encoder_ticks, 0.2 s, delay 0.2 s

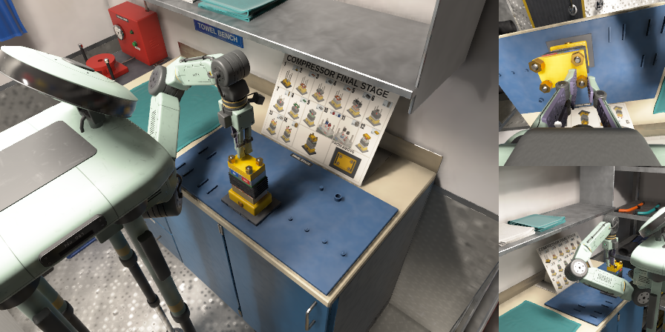R joints -47 110 41 122 -137 -114 94, 460 -98 210, 0 0 -100, 16 99 0, 18. Torso joints 617. Base. Camera -50 -705 912, 47 54 -70, 69 -72 -9
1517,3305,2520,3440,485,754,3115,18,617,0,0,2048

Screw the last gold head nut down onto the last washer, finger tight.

1520,3302,2519,3441,488,751,3365,33,617,0,0,2048
